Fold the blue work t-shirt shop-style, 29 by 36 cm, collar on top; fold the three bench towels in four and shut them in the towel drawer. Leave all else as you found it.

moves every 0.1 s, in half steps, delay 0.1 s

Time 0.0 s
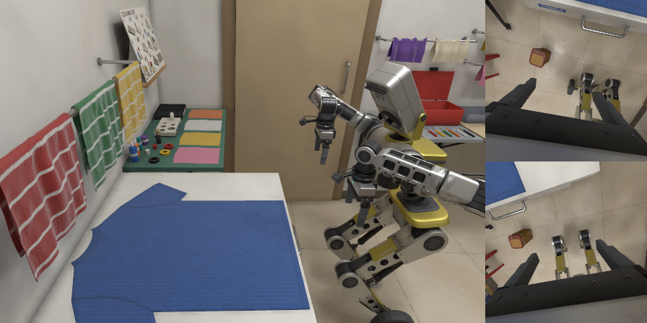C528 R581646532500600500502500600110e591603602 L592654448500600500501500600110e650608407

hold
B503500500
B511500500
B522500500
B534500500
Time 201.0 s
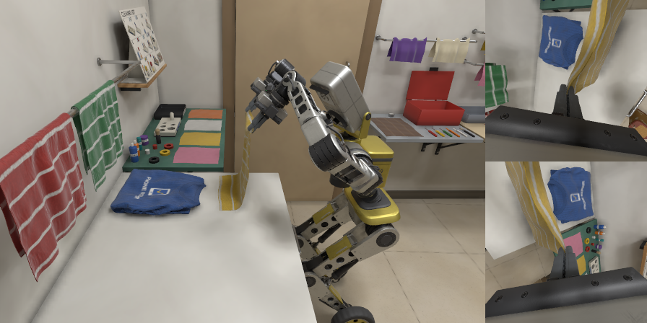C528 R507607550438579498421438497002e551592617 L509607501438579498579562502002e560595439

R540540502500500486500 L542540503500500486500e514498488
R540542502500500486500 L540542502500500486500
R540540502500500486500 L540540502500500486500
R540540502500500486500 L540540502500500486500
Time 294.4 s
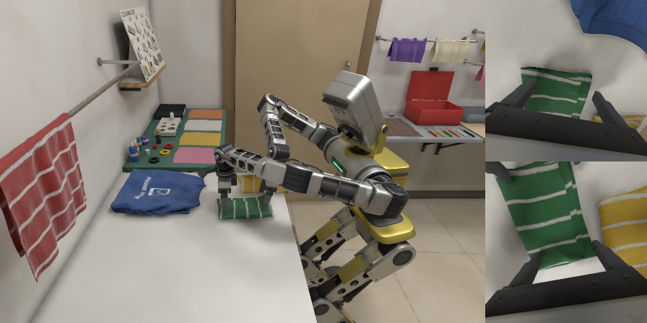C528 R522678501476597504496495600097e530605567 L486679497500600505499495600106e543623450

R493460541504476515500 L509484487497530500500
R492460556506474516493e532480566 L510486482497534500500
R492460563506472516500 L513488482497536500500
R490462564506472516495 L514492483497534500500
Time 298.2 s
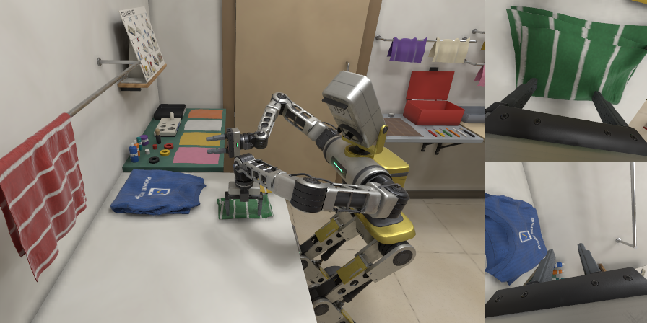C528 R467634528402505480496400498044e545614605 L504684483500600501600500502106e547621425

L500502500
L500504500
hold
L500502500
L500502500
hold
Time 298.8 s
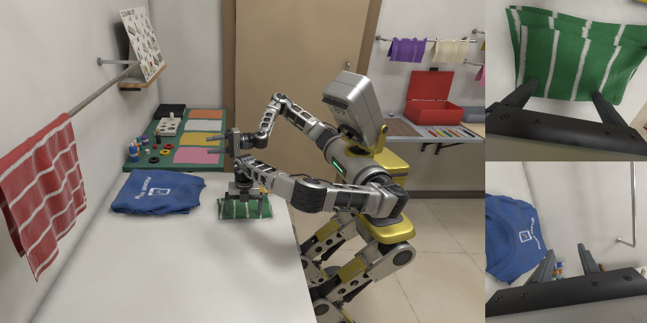C528 R467634528402505480495400498044e545614605 L504684483500600501600500502106e547621425

L500502500
L500504500
L502504494
L503502485
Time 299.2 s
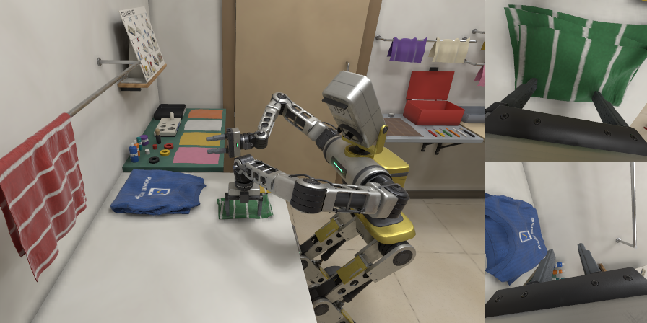C528 R467634528402505480495400498044e545614605 L504685483500600501600500502106e546621425

L507500476
L509502470
L509502467
L507504466
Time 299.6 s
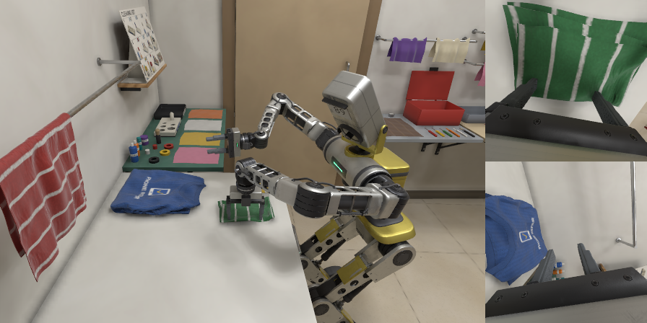C528 R467634528402505480496400498044e545614605 L506685477500600501600500503106e549621419

L509504467
L509504467
L509504467
L509504467
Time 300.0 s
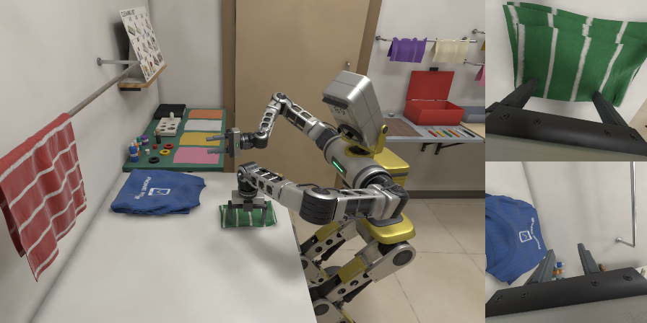C528 R467634528402505480496400498044e545614605 L507685471500600502600500502106e551622414

L510504465
L510506465
L510506465
L510506465
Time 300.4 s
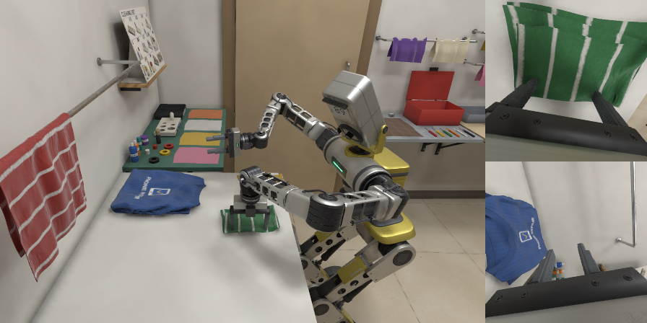C528 R467634528402505480496400499044e545614605 L509685464500600502600500502106e554622408

L508506464
L508506464
L510506465
L509506467
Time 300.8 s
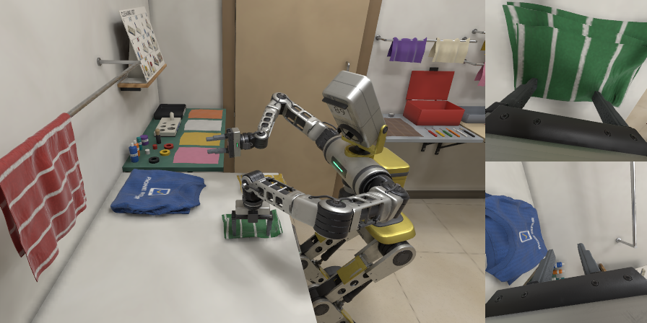C528 R467634528402505480496400499044e545614605 L511685457500600502600500502106e558623402

L508506471
L505506479
L504506488
hold
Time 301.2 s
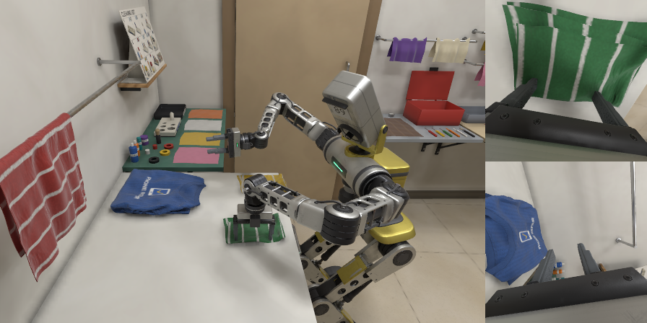C528 R467634528402505480496400499044e545614605 L512685452500600502600500503106e561623398

hold
hold
L501506496
L505506489
L509506480
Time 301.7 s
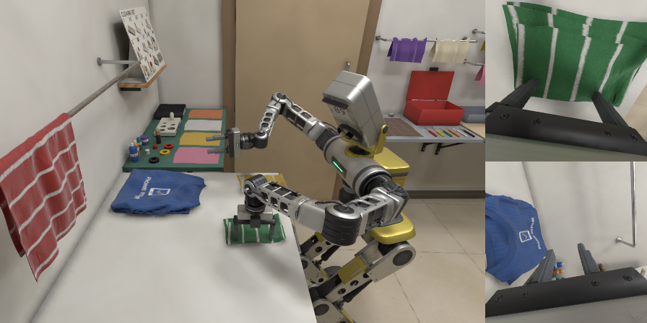C528 R467634528402505480496400499044e545614605 L513685451500600502600500502106e562623398

L511506471
L513506465
L514506463
L515506464
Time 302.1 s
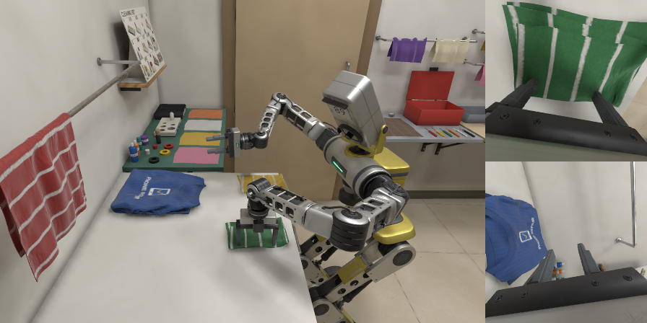C528 R467634528402505480496400499044e545614605 L515685445500600502600500502106e565624394

L515506464
L515506464
L514506463
L514504463
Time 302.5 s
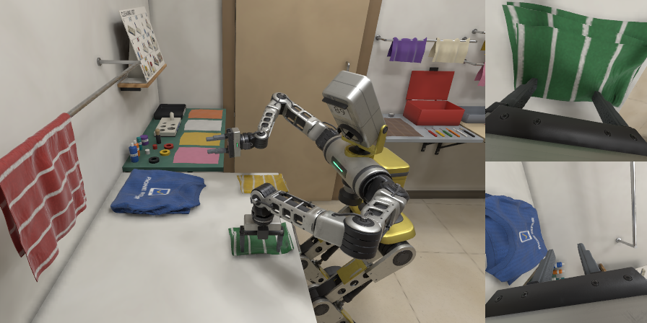C528 R467634528402505480496400499044e545614605 L518685437500600502600500502106e572625387

L515504464
L514504466
L514506466
L514506463
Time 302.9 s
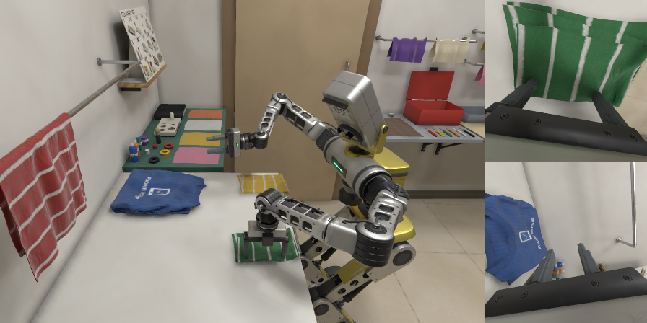C528 R467634528402505480496400499044e545614605 L521685430500600502600500502106e576626384

L514504463
L514506463
L515506464
L515504464
